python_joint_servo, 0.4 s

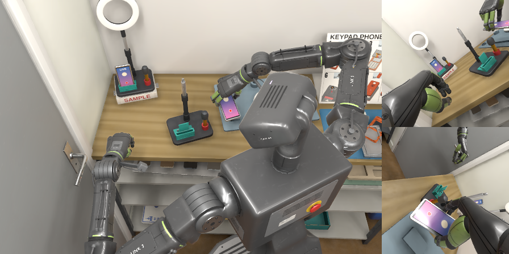R joints 104 49 -109 111 94 -38 -29, 486 -110 136, 33 -5 -94, 13 99 -1, 58, tips 15 9 125, 24 82 125, 6 82 125, -10 43 56, -22 42 51. L joints -8 66 8 122 74 -40 -6, 458 302 126, 37 -20 -90, -78 45 -43, 4, tips 15 -37 124, 24 -56 125, 6 -56 125, -10 -40 66, -22 -39 60. Torso joints 454. Base. Camera -313 385 1148, 57 -24 -78, -45 -89 -5
right.servo_j([1.819, 0.851, -1.903, 1.931, 1.649, -0.668, -0.500])
right.gripper.move(0.058)
right.move_thumb(0.015, 0.009, 0.125)
right.move_index(0.024, 0.082, 0.125)
right.move_middle(0.006, 0.082, 0.125)
right.move_ring(-0.010, 0.043, 0.056)
right.move_little(-0.022, 0.042, 0.051)
left.servo_j([-0.141, 1.157, 0.148, 2.124, 1.292, -0.692, -0.096])
left.gripper.move(0.004)
left.move_thumb(0.015, -0.037, 0.124)
left.move_index(0.024, -0.056, 0.125)
left.move_middle(0.006, -0.056, 0.125)
left.move_ring(-0.010, -0.040, 0.066)
left.move_little(-0.022, -0.039, 0.060)
torso.move(0.454)
base.move(0.000, 0.000, 0.000)

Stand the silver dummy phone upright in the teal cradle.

right.servo_j([1.831, 0.750, -1.878, 2.161, 0.955, -0.716, 0.083])
right.gripper.move(0.044)
right.move_thumb(0.017, 0.035, 0.121)
right.move_index(0.022, 0.069, 0.123)
right.move_middle(0.006, 0.068, 0.122)
right.move_little(-0.021, 0.041, 0.051)
left.servo_j([-0.139, 1.156, 0.147, 2.123, 1.292, -0.692, -0.096])
left.gripper.move(0.005)
left.move_little(-0.021, -0.039, 0.060)
base.move(0.000, 0.000, -0.001)
